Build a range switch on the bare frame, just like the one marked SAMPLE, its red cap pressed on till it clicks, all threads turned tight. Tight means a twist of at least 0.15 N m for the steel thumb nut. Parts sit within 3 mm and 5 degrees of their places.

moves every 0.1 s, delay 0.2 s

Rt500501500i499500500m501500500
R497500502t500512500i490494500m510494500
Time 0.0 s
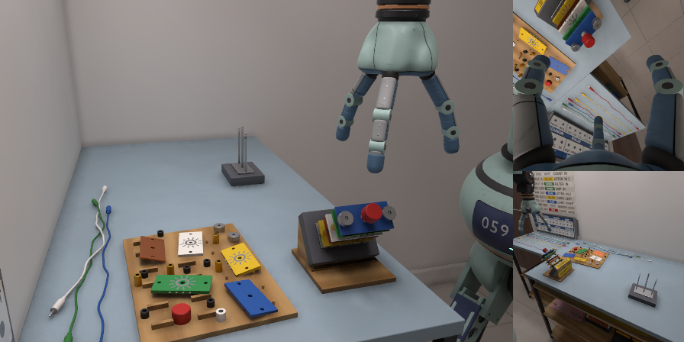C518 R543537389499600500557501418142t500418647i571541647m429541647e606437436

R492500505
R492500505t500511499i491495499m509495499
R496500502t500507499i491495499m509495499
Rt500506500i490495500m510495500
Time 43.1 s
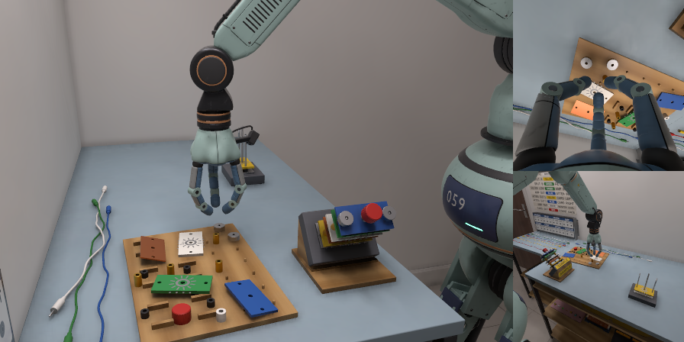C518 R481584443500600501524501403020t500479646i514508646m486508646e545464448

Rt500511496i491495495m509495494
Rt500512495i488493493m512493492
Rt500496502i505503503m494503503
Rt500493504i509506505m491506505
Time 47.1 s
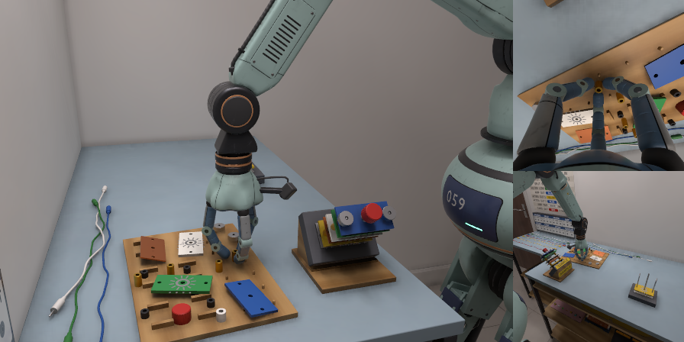C518 R491595424500600500443500418014t500485647i513507647m487507647e546466438

Rt500501500i498499499m503499499
Rt500504497i494496496m507496496
Ri493496495
hold
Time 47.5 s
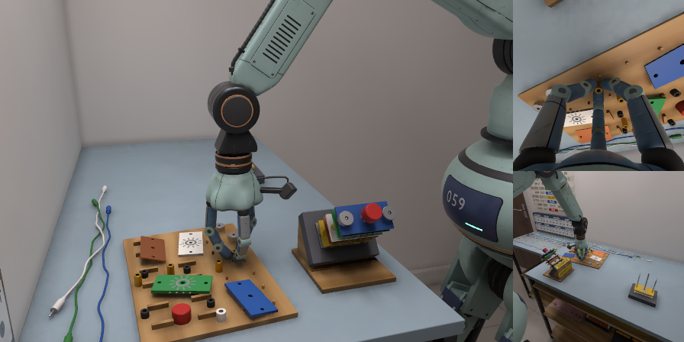C518 R491595424500600500443500418009t500488647i510506648m489506648e546466438

Ri494498497
hold
hold
R500495500
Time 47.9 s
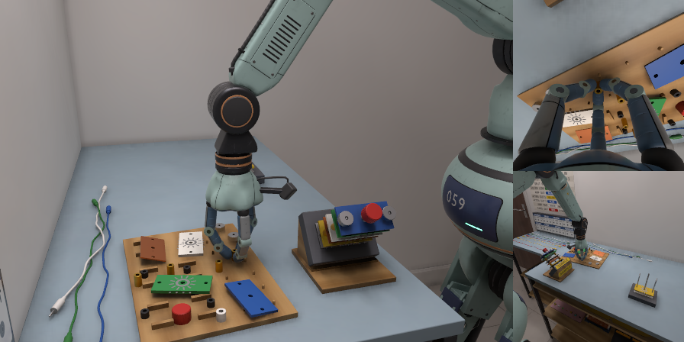C518 R491595424500600500443500418007t500488646i510505646m490505647e546466438

R500490500
R500483503
R500479508
R501479525500499500500
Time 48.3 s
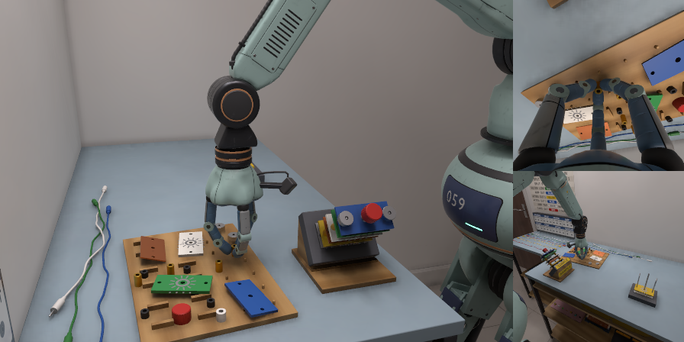C518 R491591425500600500443500418007t500488646i510505646m489506647e548463438

R501483543
R501484555500499500500
R501484559500498500500
R501483559500498500500
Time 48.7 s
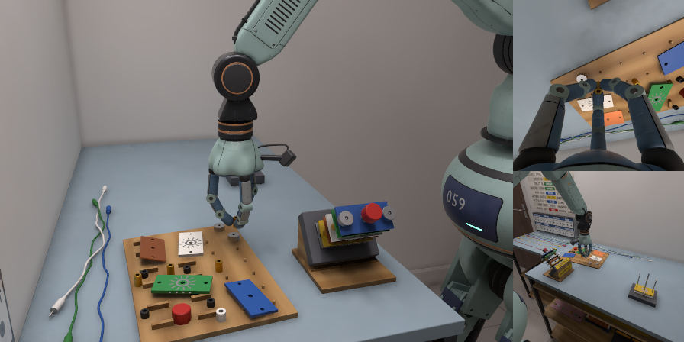C518 R491583438499600500443500418007t500488646i510506646m489506647e550458444

R501483560
R502483562501498501500
R502483562
R501483560501499500500
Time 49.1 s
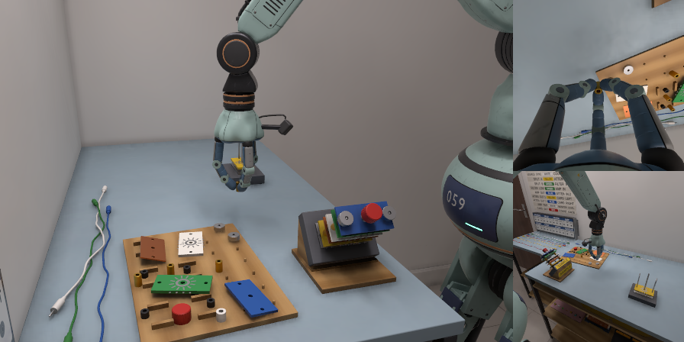C518 R492576465499600499446499416007t500488646i510506646m489506647e553452459

R501484559500498500500
R501484560
R501483562501498500500
R501483562
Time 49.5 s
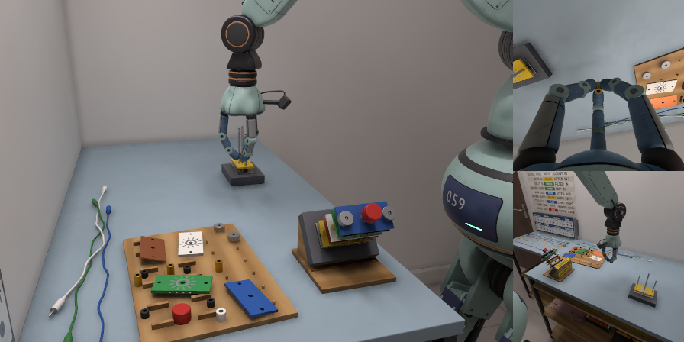C518 R492567495498600499448498415007t500488646i510506646m489506647e557449475

R501484559501499501500
R501485554501498501500
R501488547
R501499533
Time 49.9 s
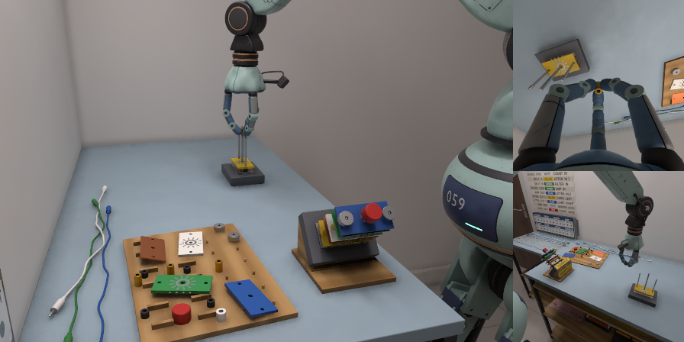C518 R493561518497600500450498413007t500488646i510506646m489506647e559450485

R500509518
R500508508t500504499i495496497
hold
hold
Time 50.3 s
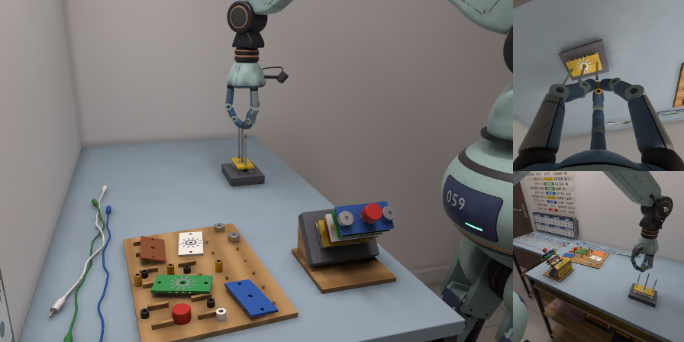C518 R493561531498600500451499413007t500488646i510505646m490505647e559455493

hold
R499504499501499499500
R499507499502499498500
R500509500502500498500
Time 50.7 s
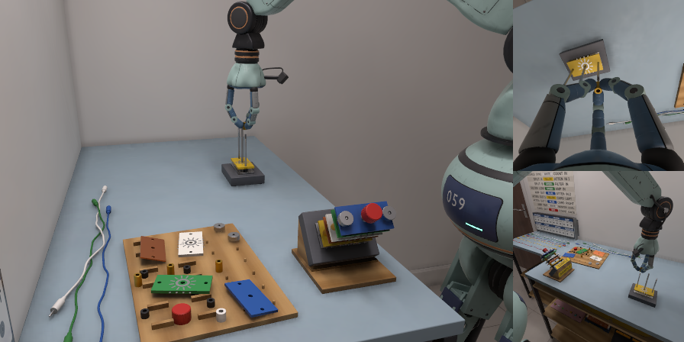C518 R493561531498600500451499413008t500488647i510505646m490506647e559455493

R500510500i494498497
R500512500
R500516500
R500524500
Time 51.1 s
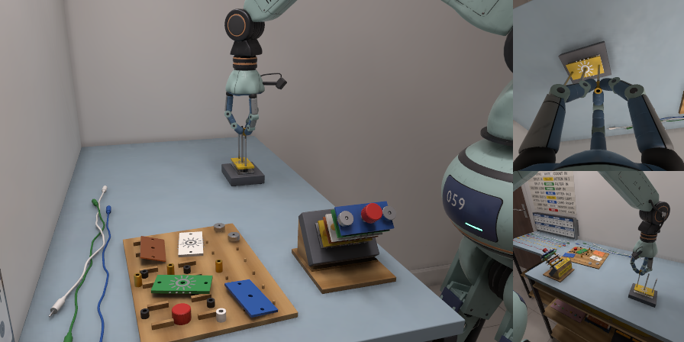C518 R493566531500600503451502413007t500488647i510505646m490506647e557458493

R500530500
R500531500
R500529500
R500524500
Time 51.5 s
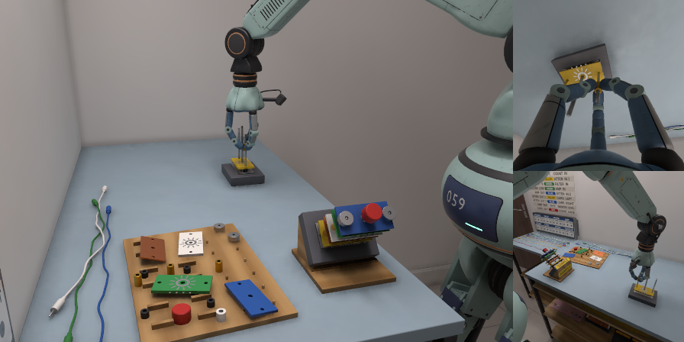C518 R493577531500600502451502413007t500488647i510505646m490505647e554462494

R500517500
R500508500
hold
hold
